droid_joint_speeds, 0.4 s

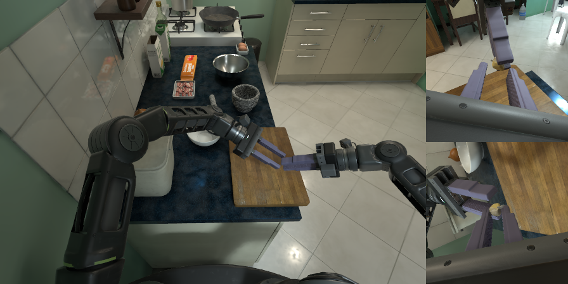R joints -81 -70 -86 112 -31 64 15, 451 -246 130, 25 85 -47, -12 -46 -88, 18. L joints -9 63 17 74 39 64 47, 473 -226 123, -40 -84 -36, -81 51 -28, 33. Torso joints 530. Camera 50 -3 706, 66 -1 -76, -2 -100 0

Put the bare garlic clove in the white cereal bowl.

[0.00, 0.00, 0.00, 0.00, 0.00, 0.00, 0.00, 0.91, -0.01, 0.01, 0.01, 0.02, 0.02, -0.04, -0.02, 0.70, 0.000]
